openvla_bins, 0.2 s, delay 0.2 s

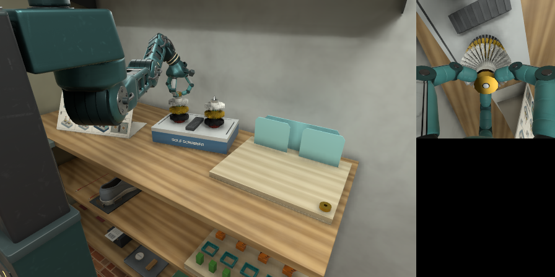R -137 -196 1181, 0 89 46, -95 15 -29, 31, tips 0 -23 135, 20 12 136, -22 12 136. Base. Camera 1366, 0 -89 -45

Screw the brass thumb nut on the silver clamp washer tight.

128 128 128 128 128 128 59 128 128 128 128 128 128 128 128 128 128 128 128
